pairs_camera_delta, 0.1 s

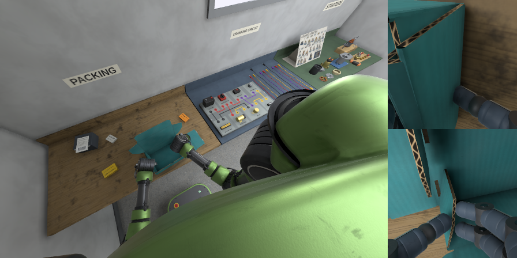R -112 89 926, -39 16 91, -82 39 -42, 3, tips 0 -9 142, 12 11 145, -12 10 144. L -293 245 887, 6 9 99, -85 53 1, 6, tips 0 8 139, 12 -16 144, -12 -16 146. Base. Camera 920, 0 -50 -87

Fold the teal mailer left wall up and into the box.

R: position x=+4 y=-5 z=-29 rotation rx=-3.5 ry=-3.5 rz=-3.2 grip=+5 thumb thumb_x=+0 thumb_y=-2 thumb_z=+0 index index_x=+0 index_y=+3 index_z=+0 middle middle_x=+0 middle_y=+3 middle_z=+0 | L: position x=+3 y=+4 z=+7 rotation rx=+0.2 ry=+0.1 rz=+0.1 grip=-6 thumb thumb_x=+0 thumb_y=-17 thumb_z=-9 index index_x=+0 index_y=+19 index_z=-7 middle middle_x=+0 middle_y=+21 middle_z=-9 | base forward=+0 left=+0 turn_left=+0.0
